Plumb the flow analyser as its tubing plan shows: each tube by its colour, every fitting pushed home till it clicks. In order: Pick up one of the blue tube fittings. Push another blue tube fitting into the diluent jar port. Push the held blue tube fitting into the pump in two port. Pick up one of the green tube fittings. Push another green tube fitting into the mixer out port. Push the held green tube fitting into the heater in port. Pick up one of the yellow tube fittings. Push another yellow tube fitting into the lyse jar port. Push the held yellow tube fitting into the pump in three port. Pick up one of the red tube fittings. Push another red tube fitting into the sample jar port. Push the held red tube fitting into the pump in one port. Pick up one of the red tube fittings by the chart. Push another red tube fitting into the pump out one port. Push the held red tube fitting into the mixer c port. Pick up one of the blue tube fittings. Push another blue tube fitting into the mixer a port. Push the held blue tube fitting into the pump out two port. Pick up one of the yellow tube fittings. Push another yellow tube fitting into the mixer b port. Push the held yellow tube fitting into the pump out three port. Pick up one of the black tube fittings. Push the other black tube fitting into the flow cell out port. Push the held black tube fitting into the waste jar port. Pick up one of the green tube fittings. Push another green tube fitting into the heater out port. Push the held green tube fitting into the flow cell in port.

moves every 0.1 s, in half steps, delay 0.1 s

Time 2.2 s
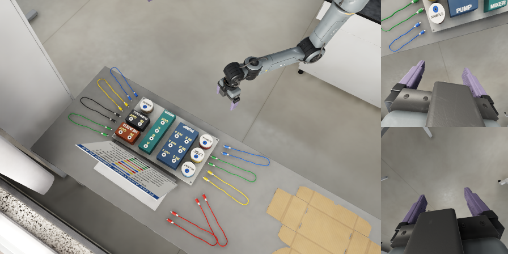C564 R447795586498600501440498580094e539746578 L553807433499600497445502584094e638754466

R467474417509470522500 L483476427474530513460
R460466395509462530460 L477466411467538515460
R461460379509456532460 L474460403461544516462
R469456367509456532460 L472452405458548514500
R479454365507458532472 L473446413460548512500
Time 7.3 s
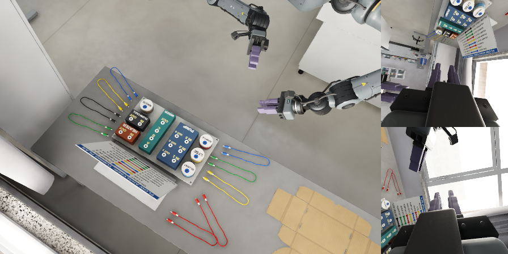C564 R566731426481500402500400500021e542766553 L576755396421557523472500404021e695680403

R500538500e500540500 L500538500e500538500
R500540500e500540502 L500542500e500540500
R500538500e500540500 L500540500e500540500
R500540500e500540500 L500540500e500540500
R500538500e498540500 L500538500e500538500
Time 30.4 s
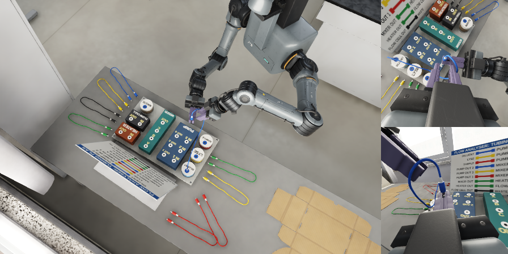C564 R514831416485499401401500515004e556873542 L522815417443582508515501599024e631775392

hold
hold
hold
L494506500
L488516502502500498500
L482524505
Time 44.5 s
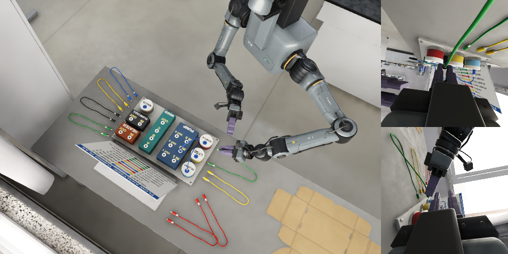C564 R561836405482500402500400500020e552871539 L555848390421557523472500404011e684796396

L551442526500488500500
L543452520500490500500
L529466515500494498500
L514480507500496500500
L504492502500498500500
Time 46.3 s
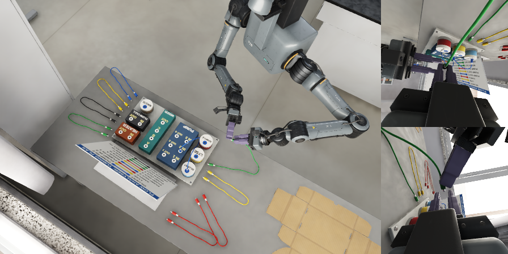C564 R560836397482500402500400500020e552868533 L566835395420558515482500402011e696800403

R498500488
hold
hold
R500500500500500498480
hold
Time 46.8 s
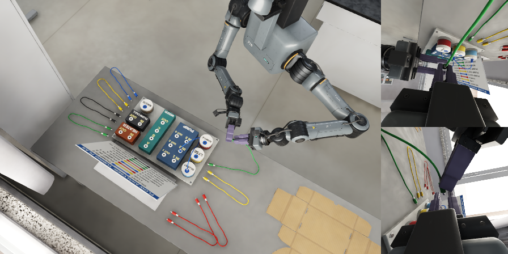C564 R559836395482500402499400500020e553867531 L566835395420558515482500402011e696800403

hold
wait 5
L500500500500500500510
hold
hold
hold
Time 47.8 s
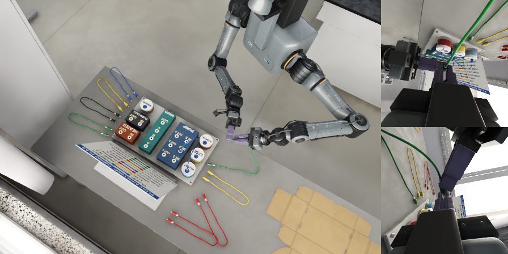C564 R559836395482500402499400500004e553867531 L566835395420558515482500402011e696800403

hold
hold
L504496500
L514490497
L520486489
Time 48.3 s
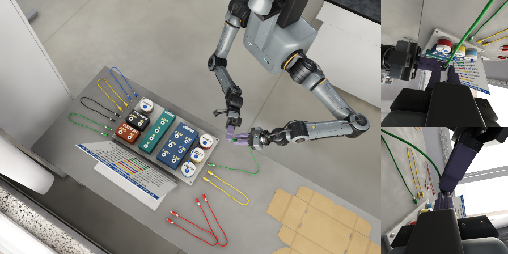C564 R559836395482500402499400500004e553867531 L567834395420558515482500402021e697801403

L519486479
L505492464
L480508449
L462524439
L454536438500502500500
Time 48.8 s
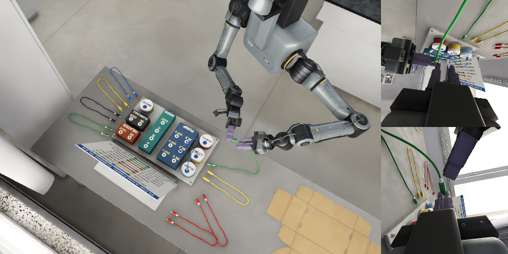C564 R559836395481500402499400500004e553867531 L567833386420558515481500402021e693798400

L456550446
L466566459
R502500502 L475578473e465492485
L479582483500500500500e465496485
L486572489e473498487
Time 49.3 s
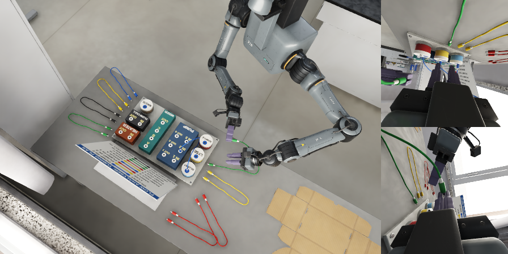C564 R559836395482500402499400500004e553867532 L557850374420558516480500402021e680795394

L492554494
L494528496500500502500
hold
hold
hold
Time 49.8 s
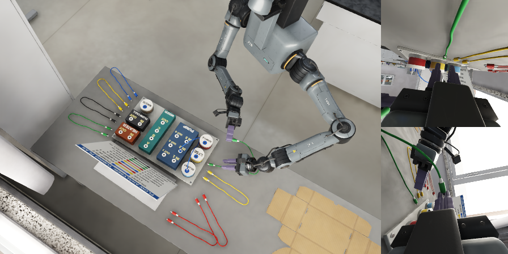C564 R559836395482500402499400500004e553867532 L555860373420557517480500402021e677796393

hold
L490504502
L478510505
L462514507
L450518510
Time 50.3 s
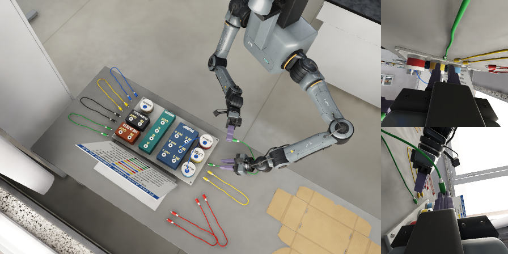C564 R560836395481500402499400500004e553867532 L550862373420557517480500402021e673795391

L450522510
L460524508498500500500
L476522505
L488520502
L496514500
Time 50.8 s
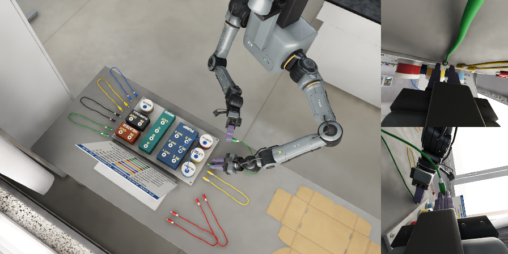C564 R559836395482500402499400500004e553867532 L541868375420557517480500402021e663796389

L498508500
L500504500
hold
hold
L500498500500500500479
hold
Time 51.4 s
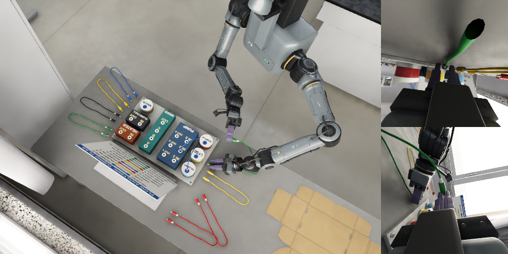C564 R559836395482500402499400500004e553867532 L541869375420557516480500402021e662796389

hold
hold
hold
hold
hold
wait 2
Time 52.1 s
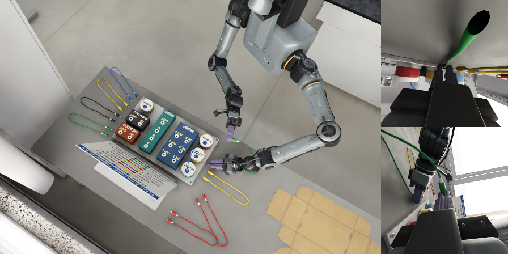C564 R559836395482500402499400500004e553867532 L541869375420557516480500402011e662796389

hold
hold
R500490500 L500488500
R500480500 L500474500
R500468500 L502450500
R500460500 L502428504
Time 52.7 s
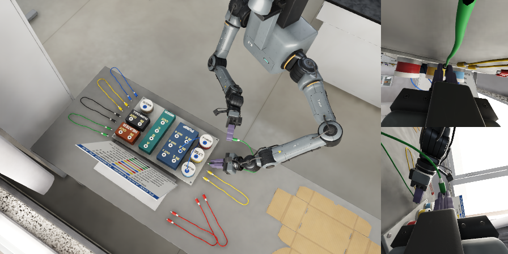C564 R559832395482500402499400500004e552866530 L541863375420557516480500402011e664795389

R500452498 L504408510
R500444498 L509396514
R500440500e501484478 L511390516e524472509
R500440500e503484476 L509386518
R500440500e489478474 L509386518
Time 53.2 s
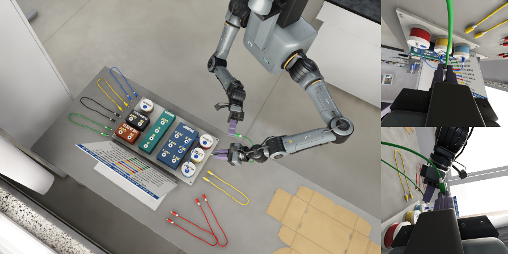C564 R559817395482500402499400500004e552862525 L543834379420557516480499402011e672789392

R500440500e471468475 L509388518
R498448500e471468479 L509390518
R498458500e475472483 L509398516
R500466500e477476487 L506424512
R502476500e482480491 L504452508
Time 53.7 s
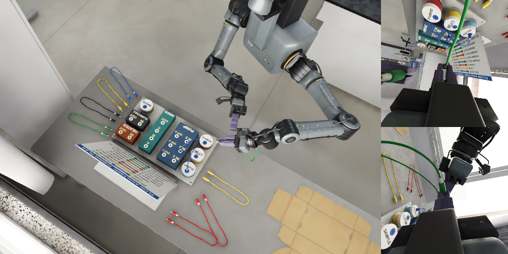C564 R559803395482500402499400500004e545854519 L546807383420557516480499402011e674782393

R500488500 L500478504
hold
L500500500
hold
hold
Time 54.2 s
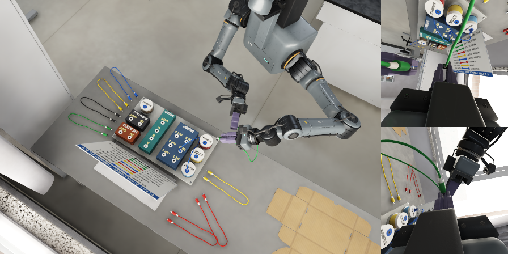C564 R559802395482500402499400500004e544853519 L546804384420557517480500402011e673781393

hold
B501499498
B503494487
B506487470
B510480454
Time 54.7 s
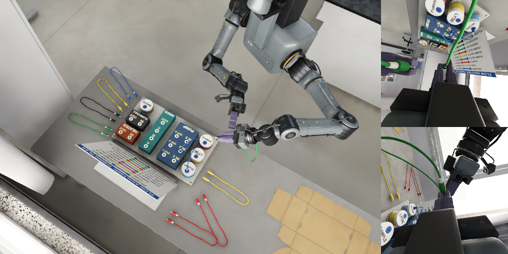C564 R552802399477500403499400501004e541853523 L538804388421557520475500403011e665781392

B513475443
R494500504 B515473437
B515473436
B514475440
B512479449
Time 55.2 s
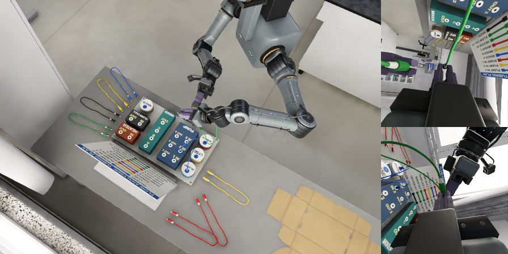C564 R508802427455500410499400500004e528853550 L492804420427557538453500412011e618781394

B509484462
B505491479
hold
hold
hold
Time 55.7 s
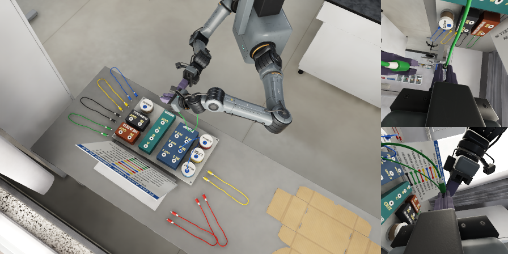C564 R497802438449500414499400501004e525853559 L480804432430557543447500415011e603781397

hold
hold
hold
hold
hold
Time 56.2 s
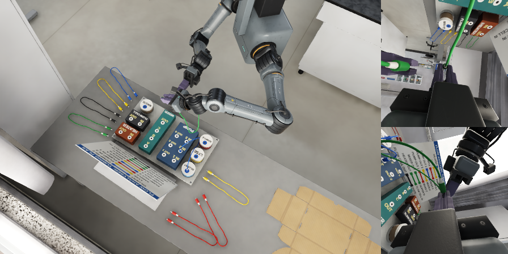C564 R497802438449500414499400501004e525853559 L480804432430557543447500415011e603781397

hold
hold
hold
hold
R496502502498498496500 L498508498506494496500
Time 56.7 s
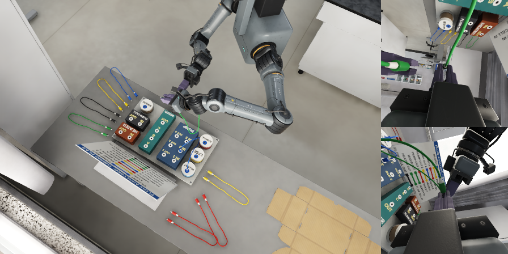C564 R497802438449500414499400501004e525853559 L480804432430557543447500415011e603781397

R492506506496498490500 L496516496512488492500
R490508508494496488500 L494522496519478483500
R488508510491496484500 L494528494529468477500
R482514513489494478500e511518514 L494530494537460471500
R481514515487492474500e503514520 L496530494543452466500
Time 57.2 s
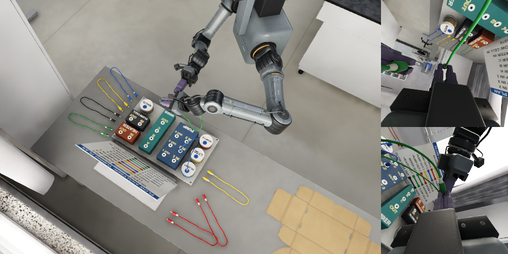C564 R494804440452500412485401508004e528857561 L479810431431560540472528408011e601782397

R477516519485492471500e513520518 L496528494545448466500
R475518521483492467500e522524511 L498528496545448468500
R475522521483490465500e511518518 L500528496543448468500
R473522521483490465500e505512520 L500528496543446468500
R471524523485490463500 L498528498545444468500
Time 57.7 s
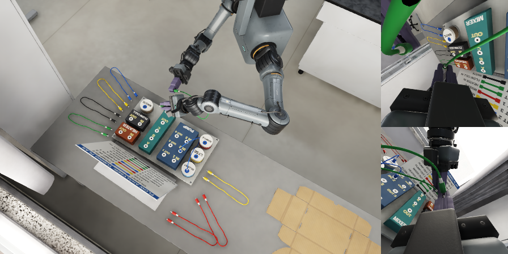C564 R487810446460500408454413520004e531862566 L479818429433567532530564430011e599783397

R475526521485490463500e506512512 L498528498545444470500
R477526519487490462500e493506518 L500528496543444472500
R475526519486490460500e498506512 L500526498543442474500
R475528519486488460500e510508504 L500526500543442474500
R479530519486488460500e512508502 L502528498541442474500
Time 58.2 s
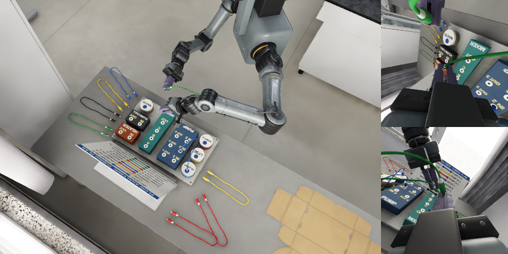C564 R480817452469500405424440524004e533865569 L478826429435572525572568489011e596784397

R479532519488490460500e510504502 L502528496541440476500
R479532517491490462500 L500528498541438478500
R479530517491490462500 L500526498541438478500
R479528517491492462500e492500508 L500526498539438480500
R483526515493492466500e481498519 L500528498539438482500
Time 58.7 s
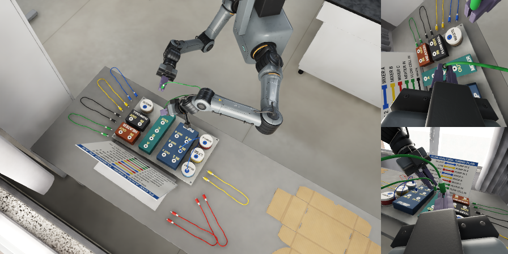C564 R474826457479500402405475521004e534866570 L478833428439577517570544556011e593785397

R485524515495492470500e483498515 L502528498539436482500
R486518513495494476500e492498506 L502530498539436482500e486498503
R490514506495496480500 L500532498535440485500
R492512504497496484500 L500534498530448489500
R494510504500496488500 L502536498524458491500
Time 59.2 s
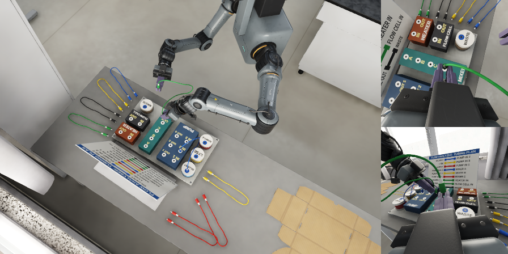C564 R471831459484500401401497516004e532865572 L479842428443581510529509595011e589786398

R496506504 L500530500516472495500
R498502502 L500522500508486498500
L502512500504494498500
hold
hold
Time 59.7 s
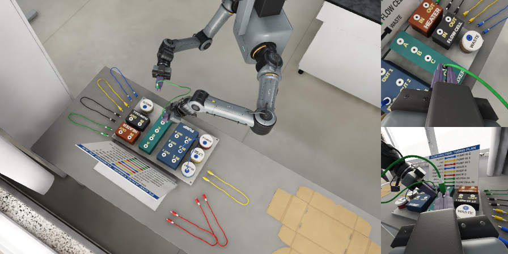C564 R470831460485501401401500515004e531865572 L479847427444582509515500599011e588787398

hold
L498510498
L498522498
L500528500
L500526500500500502500
L500520500
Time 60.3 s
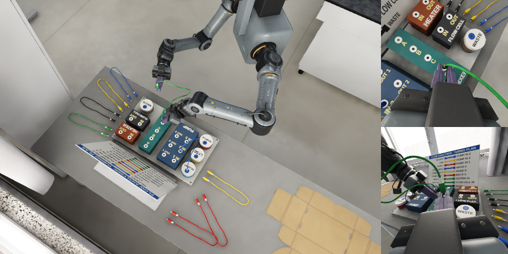C564 R470831460485501401401500515004e531865572 L479852427443582509515500599011e588789398

L502516500
L504514498
L506516498
L508522498
L508526498
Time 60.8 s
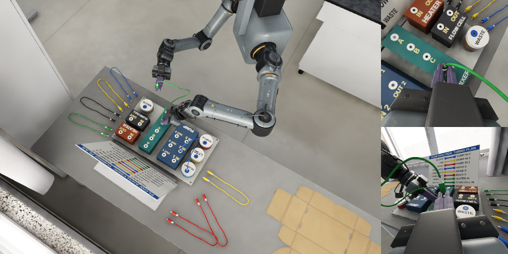C564 R470831460485501401401500515004e531865572 L479855427442581509515500599011e589791397

L510528498
L512532498498500494500
L510526498
hold
hold
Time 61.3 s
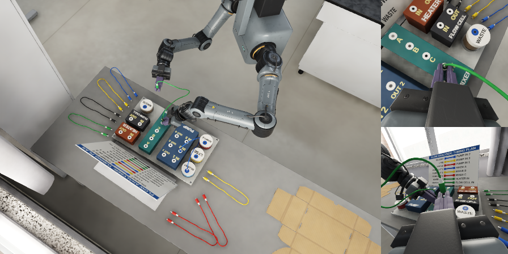C564 R470831460485501401401500515004e531865572 L479857427441580509516500599011e590792397

hold
L506512498500500496500e494490502
L500502500500500500513e494492502
L500500500
hold
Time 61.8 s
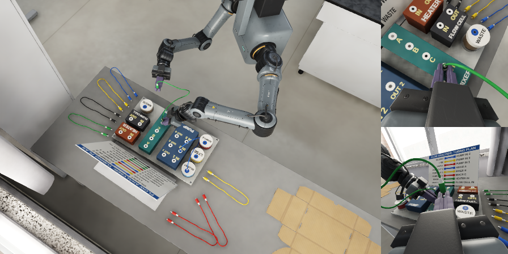C564 R470831460485501401401500515004e531865572 L479857427440579510516500599011e590791397

L500498498
hold
hold
hold
L506490500
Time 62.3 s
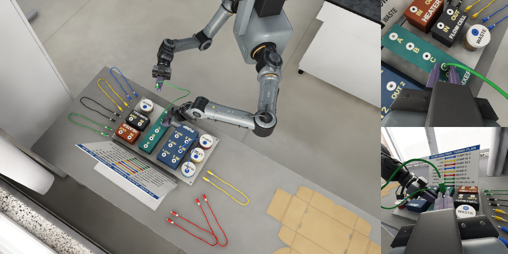C564 R470831460485501401401500515004e531865572 L479856427440580509516500599024e590791397

L512476500
L520458499
R500500498 L524440501
R498500490 L518418507
R497500480 L507404514500500498500
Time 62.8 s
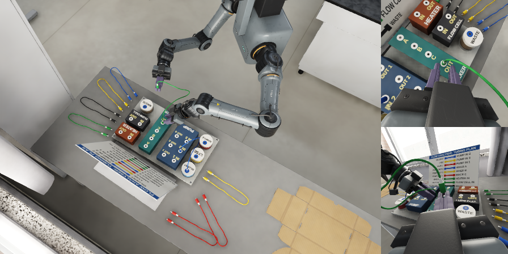C564 R470831460485501401401500515004e531865572 L483845427440580509516500599024e595788397

R495498466 L493394524498500496500e472452511
R492498454 L485392533498500494500e459442518
R492500448e485478479 L482400545e453444522
R492500450e477476485 L482420551
R493502464e484480489 L480454551500500498500
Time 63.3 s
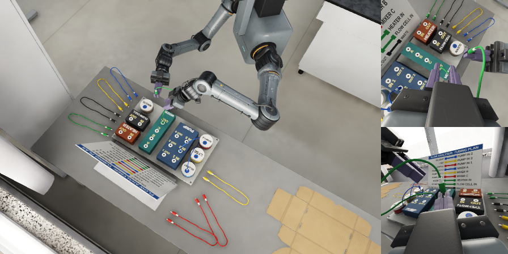C564 R468831448485500401401500515004e527859566 L481817436442581509516501599024e585775401

R495502478e494488490 L478486543
R500500490e498494494 L479506529
L484514513
L492510502
hold
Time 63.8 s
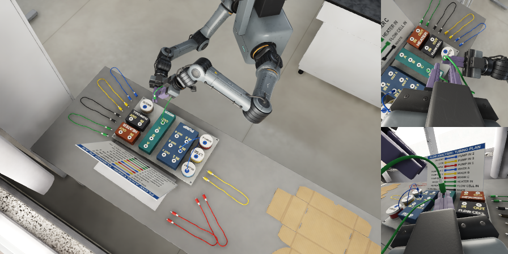C564 R468831444485501401401500515004e526857564 L476815444443582509516500599024e578772404

R500500500
hold
hold
hold
hold
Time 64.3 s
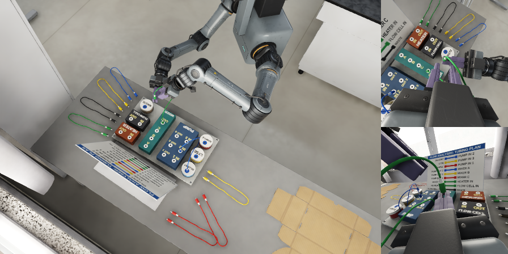C564 R468831444485501401401500515004e526857564 L476815444443582509516501599024e579772404

hold
hold
hold
hold
hold
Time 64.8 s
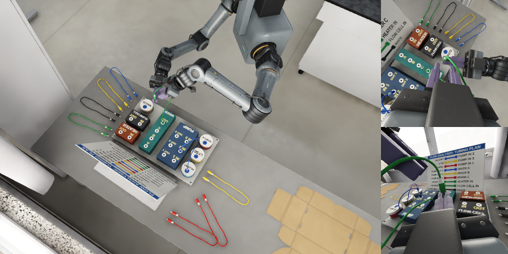C564 R468831444485501401401500515004e526857564 L476815444443582509516501599024e579772404

L494508502
L488518502500498500500
L482526505
L478530505502500500500
L480528505
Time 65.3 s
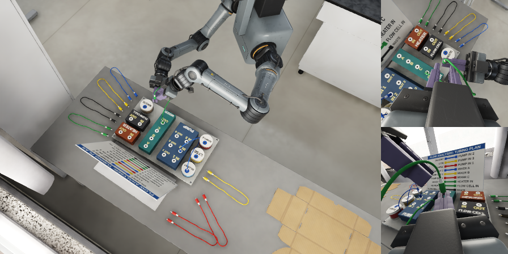C564 R468831444485501401401500515004e526857564 L472820445443582509515500599024e576774405

L484524503
L488516502
L494512500
hold
L498500500
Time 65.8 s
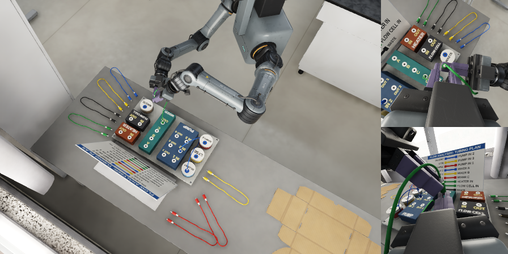C564 R468831444485501401401500515004e526857564 L470825445443582509515500599024e574775405

L498498500500498500476
L500500500
hold
hold
hold
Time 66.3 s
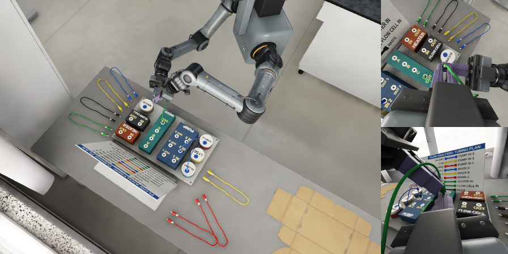C564 R468831444485501401401500515004e526857564 L469825445443582508514500599011e573775405

hold
hold
hold
hold
hold
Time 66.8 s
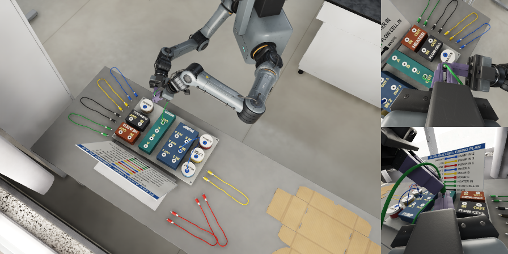C564 R468831444485501401401500515004e526857564 L469825445443582508514500599011e573775405

hold
R500500500498500500516
hold
hold
hold
